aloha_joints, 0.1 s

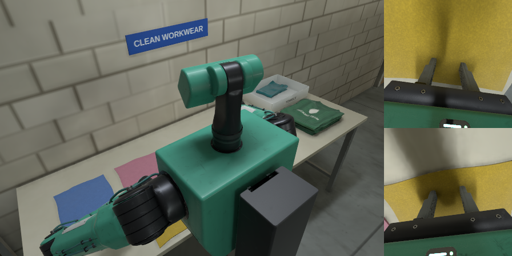R joints 68 26 -114 110 -122 67 7, 401 -66 18, 0 2 -100, -100 4 1, 46. L joints 43 35 -84 112 47 -84 -15, 404 113 16, -1 0 -100, -100 3 1, 46. Torso joints 761. Base. Camera -309 344 1025, 68 -45 -58, -58 -81 -5
[0.759, 0.617, -1.469, 1.951, 0.826, -1.473, -0.266, 0.42, 1.191, 0.454, -1.986, 1.918, -2.131, 1.164, 0.122, 0.42, 0.761, 0.000, 0.000, 0.000]

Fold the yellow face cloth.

[0.757, 0.615, -1.473, 1.940, 0.825, -1.465, -0.278, 0.42, 1.184, 0.452, -1.988, 1.909, -2.135, 1.159, 0.119, 0.42, 0.761, 0.000, 0.000, 0.000]
